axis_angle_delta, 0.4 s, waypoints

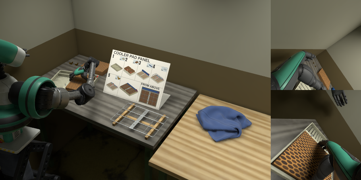R 628 -78 876, 19 10 -98, -7 99 9, 96, tips 15 -26 116, 21 118 117, 5 118 119, -12 116 117, -28 109 99. L 519 224 1108, 71 -69 -12, -68 -72 13, 96, tips 15 12 123, 21 -106 124, 4 -106 125, -13 -107 122, -28 -104 102. Base. Camera -832 -964 1923, 79 26 -56, 31 -95 -1

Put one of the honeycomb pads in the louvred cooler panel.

right position: 0.0 -0.1 -0.1; rotation: 1.00 0.00 -0.05 0.9; thumb: -0.7 1.5 0.5; index: 0.0 -1.3 0.5; middle: 0.0 -1.1 0.3; ring: 0.1 -1.7 0.5; little: 0.0 0.0 0.0
left position: 0.0 0.0 0.0
